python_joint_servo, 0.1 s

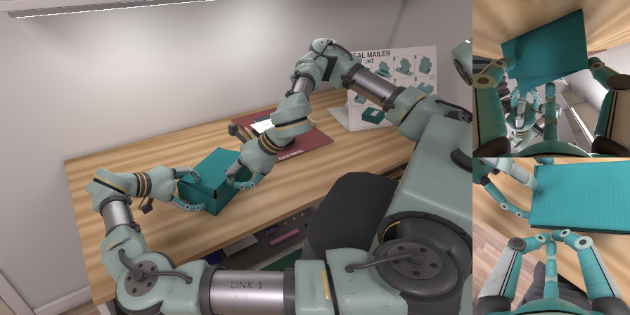R joints 103 16 -98 124 -142 92 20, 459 34 104, 47 21 -86, -32 -87 -38, 5, tips 0 -10 146, 12 3 147, -8 5 147. L joints 72 33 -72 62 -71 95 -4, 556 81 83, -25 -87 -42, 94 -12 -31, 80, tips 0 69 147, 60 -35 146, -4 -4 144. Torso joints 257. Base. Camera 117 521 650, 45 -65 -62, -81 -59 3
right.servo_j([1.793, 0.271, -1.717, 2.159, -2.476, 1.610, 0.352])
right.gripper.move(0.005)
right.move_thumb(0.000, -0.010, 0.146)
right.move_index(0.012, 0.003, 0.147)
right.move_middle(-0.008, 0.005, 0.147)
left.servo_j([1.265, 0.568, -1.260, 1.088, -1.240, 1.666, -0.075])
left.gripper.move(0.080)
left.move_thumb(0.000, 0.069, 0.147)
left.move_index(0.060, -0.035, 0.146)
left.move_middle(-0.004, -0.004, 0.144)
torso.move(0.257)
base.move(0.000, 0.000, 0.000)

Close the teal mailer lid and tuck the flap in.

right.servo_j([1.887, 0.256, -1.706, 1.953, -2.159, 1.687, 0.088])
right.gripper.move(0.004)
right.move_index(0.009, 0.005, 0.146)
left.servo_j([1.263, 0.568, -1.261, 1.089, -1.241, 1.664, -0.073])
left.gripper.move(0.085)
left.move_index(0.060, -0.035, 0.147)
left.move_middle(-0.015, -0.005, 0.149)
